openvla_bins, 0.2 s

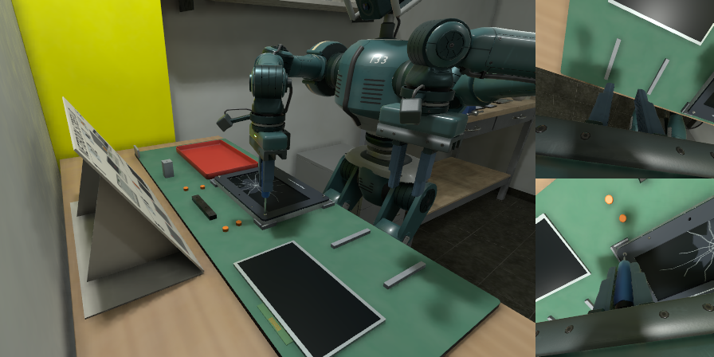R -4 11 662, -3 91 41, -30 -40 87, 17. L 226 9 503, -2 91 41, -65 -32 69, 30. Base. Camera 392, 2 -91 -41

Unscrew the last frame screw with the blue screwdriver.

128 128 128 129 55 95 0 128 128 128 128 128 128 69 128 128 128
